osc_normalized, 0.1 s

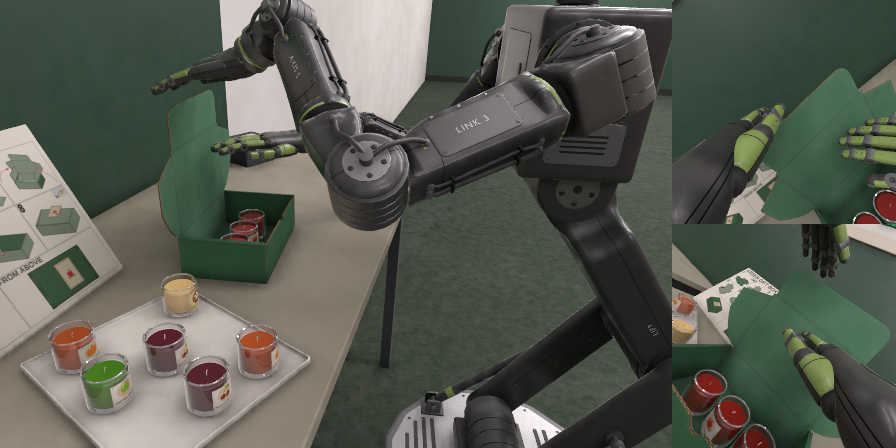R 555 -48 915, 48 26 -84, 74 39 54, 30, tips 56 104 75, 27 143 97, 4 153 102, -17 145 98, -40 123 85. L 590 74 1066, 24 -9 -97, -93 26 -26, 30, tips 56 -104 75, 27 -144 97, 4 -153 102, -17 -145 98, -39 -123 85. Base. Camera 293 870 1257, 10 -90 -42, -99 -12 2

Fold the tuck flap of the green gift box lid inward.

[0.055, 0.003, 0.000, 0.000, 0.000, 0.000, 0.38, 0.000, 0.000, 0.000, 0.000, 0.000, 0.000, 0.000, 0.000, 0.000, 0.000, 0.000, 0.000, 0.000, 0.000, 0.000, 0.018, -0.098, 0.003, 0.045, 0.097, -0.047, 0.39, 0.000, 0.000, 0.000, 0.000, 0.000, 0.000, 0.000, 0.000, 0.000, 0.000, 0.000, 0.000, 0.000, 0.000, 0.000, 0.000, 0.000, 0.000]
